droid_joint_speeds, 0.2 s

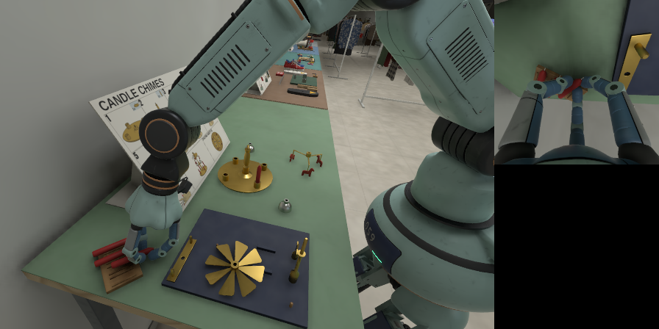R joints -6 41 89 17 29 -135, 602 109 23, 25 19 -95, -60 80 0, 11, tips 0 -15 147, 12 8 146, -9 7 145. Torso joints 282. Base. Camera 440 390 423, -5 -84 -55, -100 1 8

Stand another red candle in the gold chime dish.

[0.03, -0.17, 0.00, 0.00, 0.19, 0.06, 1.00, 0.000, 0.000, 0.000, 0.004, -0.007, -0.001, -0.001, -0.005, 0.000, 0.000, 0.000, 0.000, 0.00]
